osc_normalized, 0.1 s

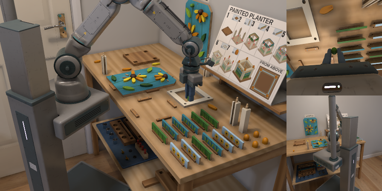R 285 -476 97, 0 -1 -100, -53 -84 1, 19. Base. Camera -777 -992 739, 72 51 -48, 58 -82 -1

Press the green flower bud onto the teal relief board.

[0.099, 0.112, -0.001, -0.004, 0.002, -0.013, 1.00, 0.000, 0.000, 0.000]
